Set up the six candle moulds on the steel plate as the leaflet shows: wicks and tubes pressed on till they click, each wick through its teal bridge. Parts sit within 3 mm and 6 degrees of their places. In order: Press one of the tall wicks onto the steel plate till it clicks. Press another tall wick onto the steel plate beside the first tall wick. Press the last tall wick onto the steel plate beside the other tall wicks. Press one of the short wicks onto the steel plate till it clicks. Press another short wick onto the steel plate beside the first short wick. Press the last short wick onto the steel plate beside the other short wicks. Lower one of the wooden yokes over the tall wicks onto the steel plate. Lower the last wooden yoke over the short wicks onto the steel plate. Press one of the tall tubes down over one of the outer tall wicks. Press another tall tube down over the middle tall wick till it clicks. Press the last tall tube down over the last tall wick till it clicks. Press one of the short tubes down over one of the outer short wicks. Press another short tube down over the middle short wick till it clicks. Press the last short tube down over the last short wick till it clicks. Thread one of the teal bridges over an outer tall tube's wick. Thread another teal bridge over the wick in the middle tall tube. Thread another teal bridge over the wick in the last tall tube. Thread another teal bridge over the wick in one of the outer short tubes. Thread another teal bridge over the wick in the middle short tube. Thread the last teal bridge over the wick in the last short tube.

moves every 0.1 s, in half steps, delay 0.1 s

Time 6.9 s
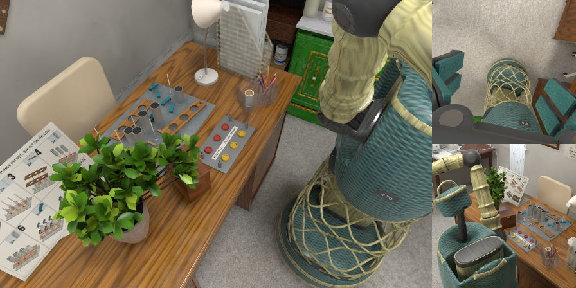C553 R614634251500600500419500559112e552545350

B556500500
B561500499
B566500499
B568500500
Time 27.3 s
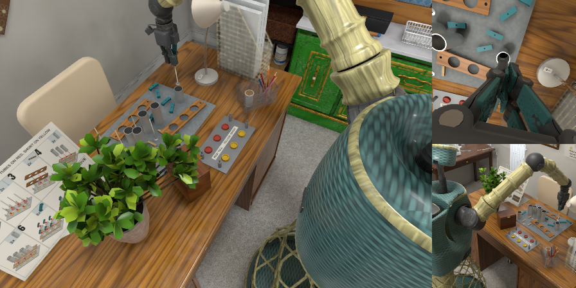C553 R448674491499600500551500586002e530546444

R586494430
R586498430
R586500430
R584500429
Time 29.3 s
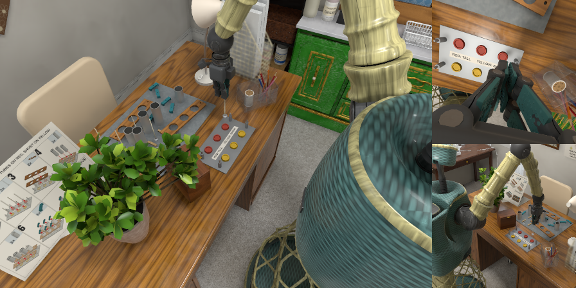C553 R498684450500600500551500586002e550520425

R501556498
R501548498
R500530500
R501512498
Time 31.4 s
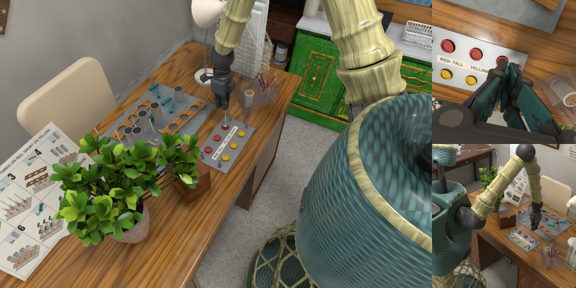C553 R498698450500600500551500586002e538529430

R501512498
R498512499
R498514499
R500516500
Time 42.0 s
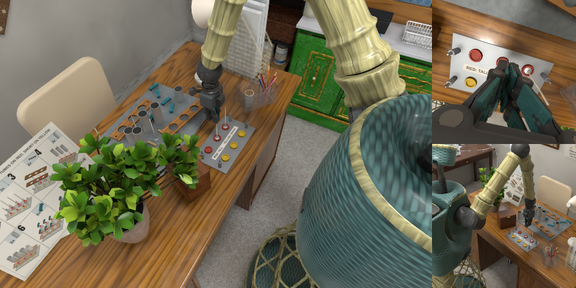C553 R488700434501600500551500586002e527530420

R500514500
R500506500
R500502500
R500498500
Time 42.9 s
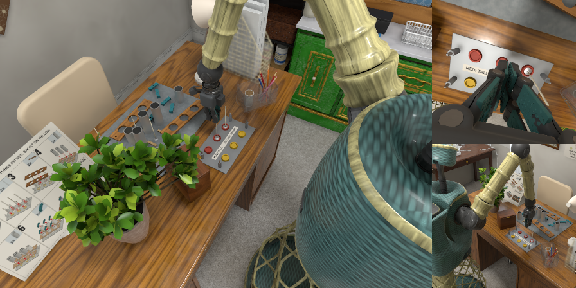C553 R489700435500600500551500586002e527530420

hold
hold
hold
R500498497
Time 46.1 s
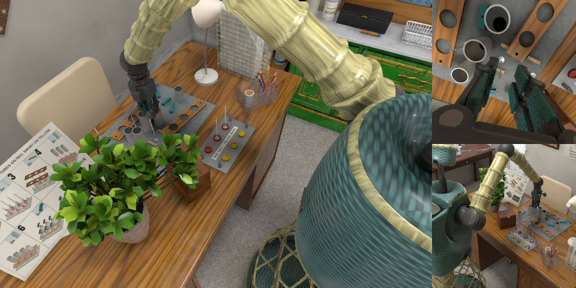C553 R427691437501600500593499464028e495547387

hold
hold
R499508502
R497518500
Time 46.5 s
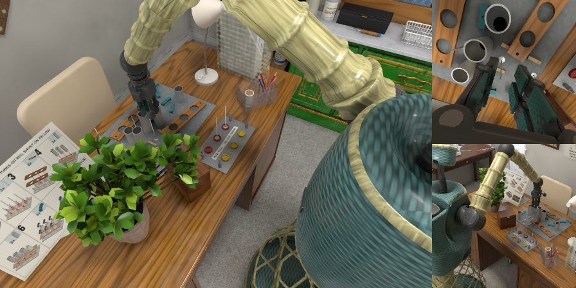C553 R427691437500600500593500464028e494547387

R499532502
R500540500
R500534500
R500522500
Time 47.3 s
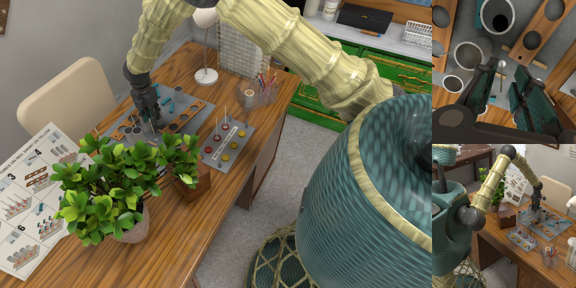C553 R427701437500600500593500464028e491553390

hold
hold
R500498497
hold
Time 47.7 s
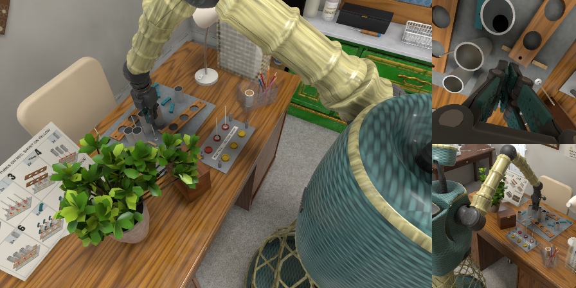C553 R427701437500600500593500464002e491553390

hold
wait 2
R500484500
R504466498500498500500
R521450493500488500500
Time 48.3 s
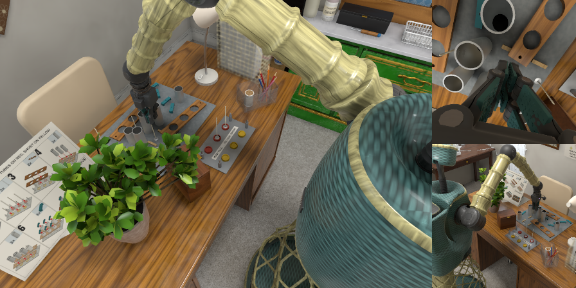C553 R427701436500600500593500464002e491552389

R537446489500478500500
R545454485500470500500
R549470483500466500500
R546482483498464499500
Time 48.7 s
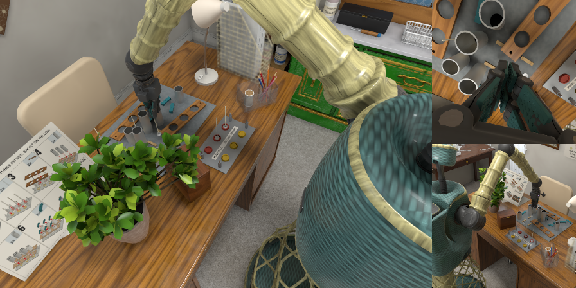C553 R434689434499600500598501478002e499542389

R545488485498466499500
R545490485500466497500
R544492486500464500500
R544494486500464500500
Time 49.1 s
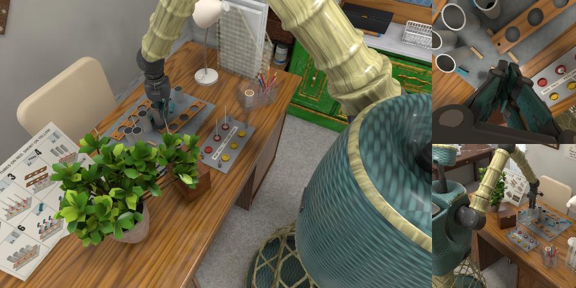C553 R443687431500600500600500501002e507534392

R541496487500466500500
R541498487498466499500e531480525
R541498484498464499500e533482526
R542498485500464500500e531482522
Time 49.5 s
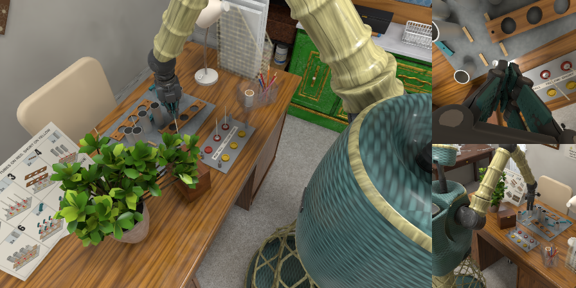C553 R452686429499600500596501528002e514529396

R541498484500466500500e529484518
R542498485500466500500e528484520
R544502486501464498500e528486520
R544502486501464498500e528488520
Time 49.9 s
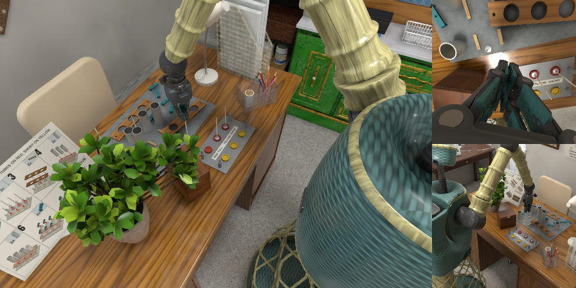C553 R462685425499600500583501555002e521525401

R546504483498466499500e525490517
R548508482498466499500e523490516
R548512482500466500500
R542524485500470500500
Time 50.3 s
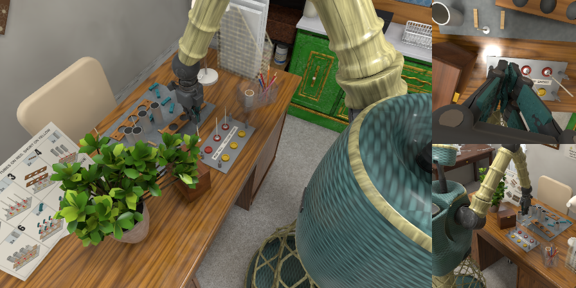C553 R472686422500600500566500576002e527523405

R533532488498478499500
R518534494
R507528498500496500500
R503516500
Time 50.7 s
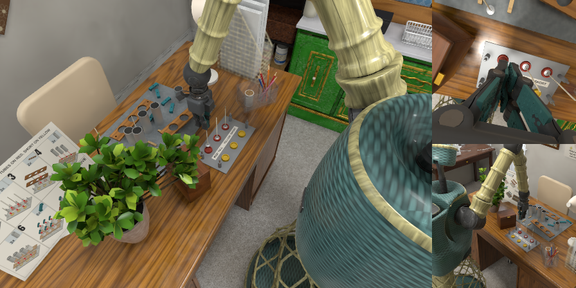C553 R479693419500600499552501585002e526525408

hold
hold
hold
R496510499
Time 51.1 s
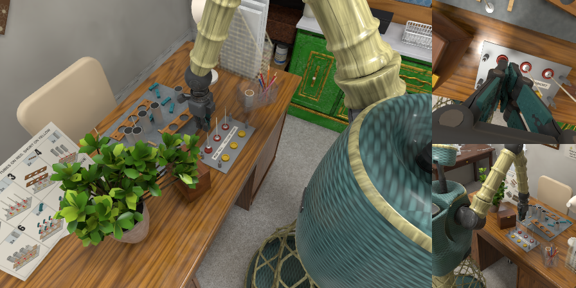C553 R480695419500600499552501586002e524526409

R496518499
R497520500
R500516500
R501512498
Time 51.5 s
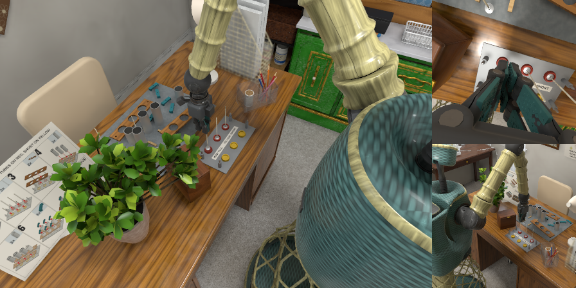C553 R479698419500600499552501586002e522528409

R500510500
R500512500
R500512500
R501516498502500501500
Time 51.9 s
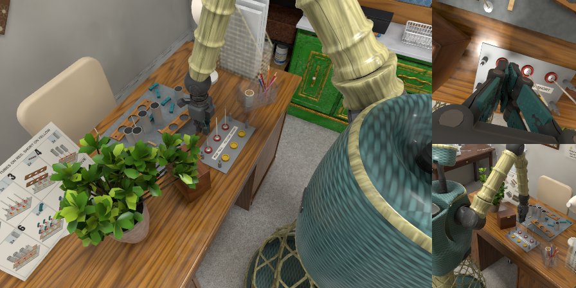C553 R479700419500600499552500586002e520530410

R501520498
R500520500
R500522500
R500524500
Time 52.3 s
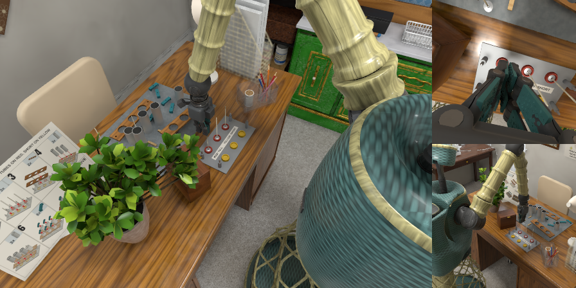C553 R479700419500600500551500586002e519530409

R500522500
R500514500
R500506500
R500500500
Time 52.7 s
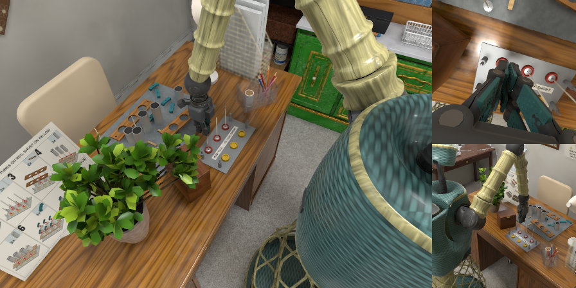C553 R479701419501600500552500586002e519531409

R500496500
hold
hold
R500496500500500500514
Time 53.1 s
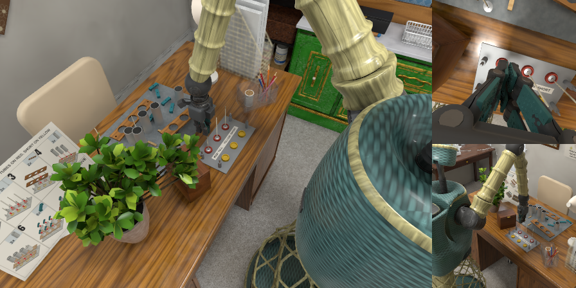C553 R479701419500600500552500586002e519530409

hold
hold
hold
R500492500
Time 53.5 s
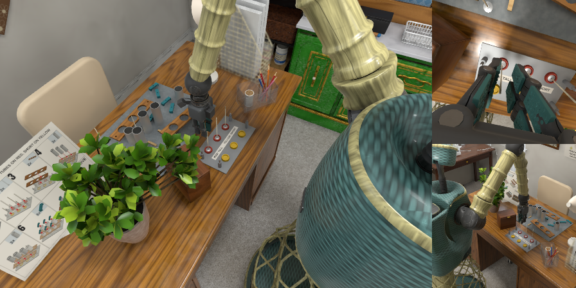C553 R479700420500600500552500586020e520530409

R500478500
R496464499
R487452497
R463460499500500500508
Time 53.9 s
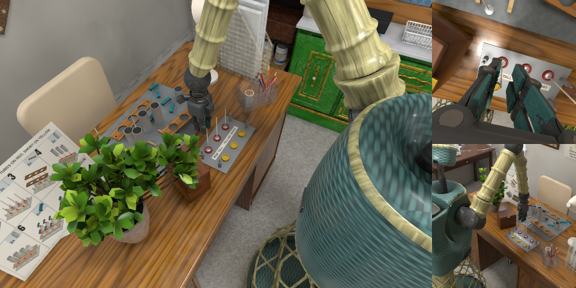C553 R479695420500600500552500586020e523527408

R433482500
R413506503
R405524504
R411532503
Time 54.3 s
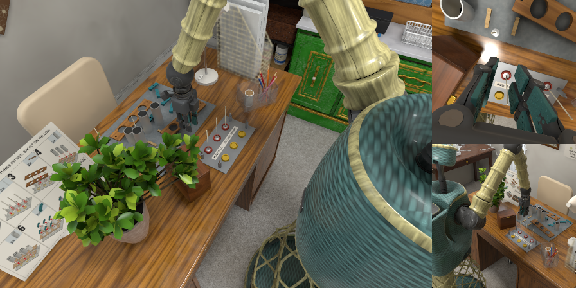C553 R463692420500600500552500586028e521528406

R420532501
R440530498
R464526500
R484516500
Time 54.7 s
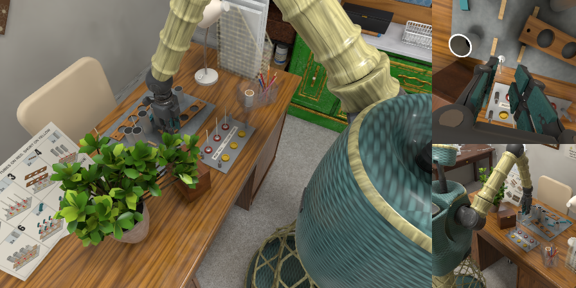C553 R449698420501600500552500586028e510538407

R496506499
hold
hold
R498508499
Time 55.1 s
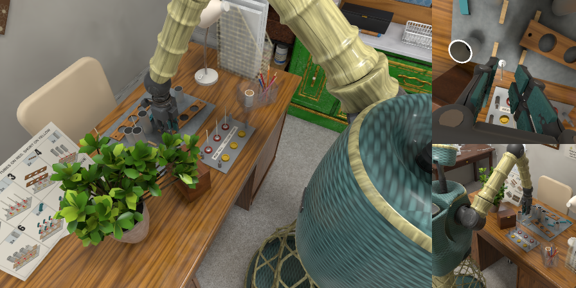C553 R447700420500600500552500586028e508540407

R498518499
R500532500
R500540500
R500536500
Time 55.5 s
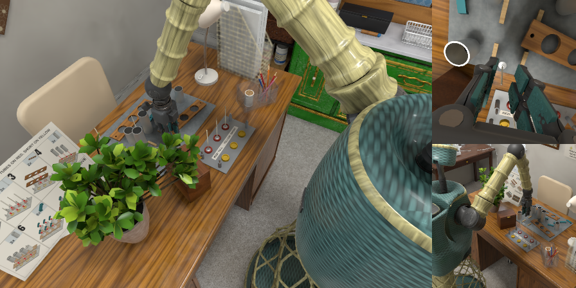C553 R447704420500600500552500586028e505542407

R500524500
R500512500
hold
hold
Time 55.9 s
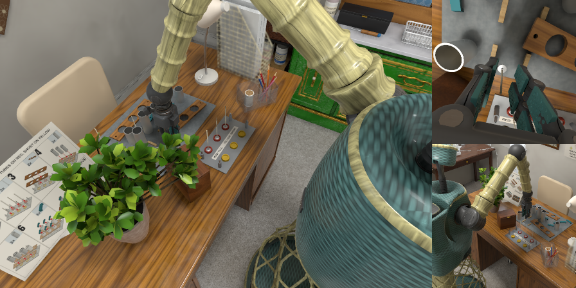C553 R447710420500600500552500586028e502546408

R500498497500500500472
hold
hold
R500500500
hold
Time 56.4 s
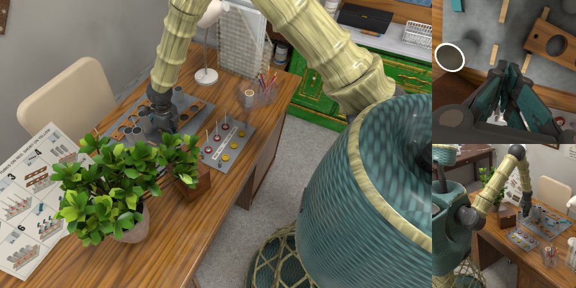C553 R447710420500600500552500586002e502546408

hold
R500482500
R502462501e523472500
R509432502e542452498
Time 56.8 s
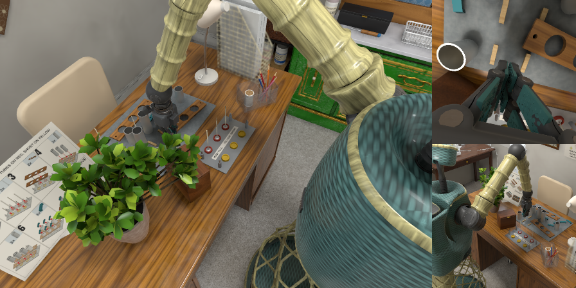C553 R446707420500600500552500586002e503545408

R520410503e561438495
R539402508e577428497
R556408514e583430502
R573422520e586436504
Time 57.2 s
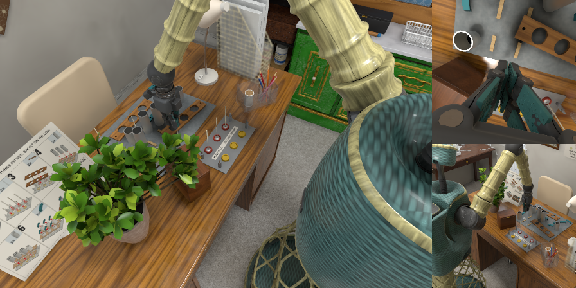C553 R453689421499600500552501586002e515533407

R585438524e586444507
R594452526e585452512
R600464528e584458513
R604474529e580466512
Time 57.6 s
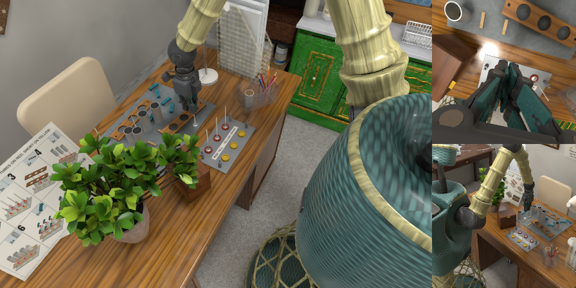C553 R471676427499600500552501586002e535520409

R607482529e577470513
R609494530e567476515
R607508529e558484518
R600530528e534498522
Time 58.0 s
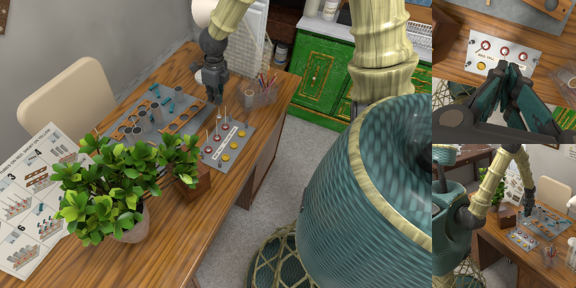C553 R494673433499600499552501586002e552513413

R593550525e508510529
R573572520e470526535
R553590514e438542540
R531596509e420554539
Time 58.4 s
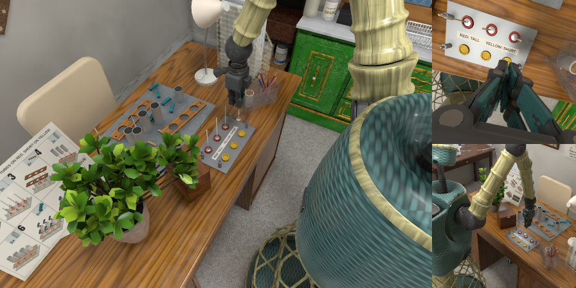C553 R511683438499600499552501586002e555515420

R515586504e418558532
R507564501e437546521
R503540500e459530513
R501516498e482514506
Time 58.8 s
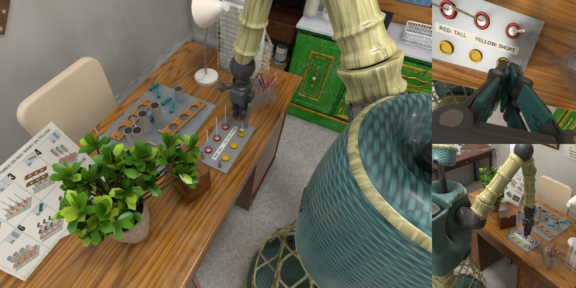C553 R516703440500600500552500586002e539527427

R500502497e494502501
R498500499e498500499
hold
hold
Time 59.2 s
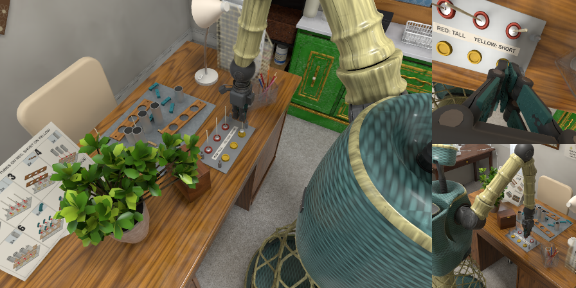C553 R516704439500600500552500586002e536528428

R500508500
R499516502
R499518502
R500516503
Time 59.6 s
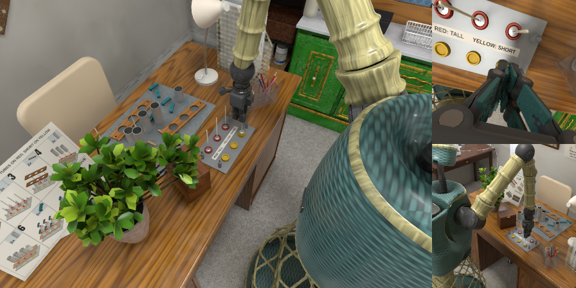C553 R515706440500600500552500586002e535530429

R502512501
R501512498
R500512497
R498510499
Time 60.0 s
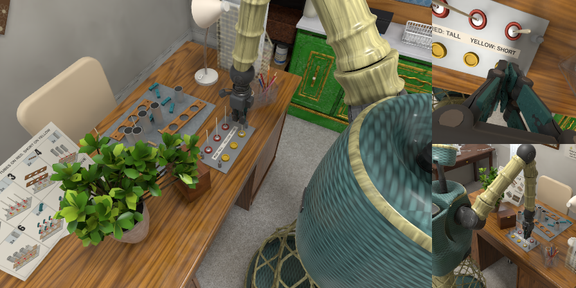C553 R515709440500600500552500586002e532533430

R498514499
R498518499
R500520500
R500522500
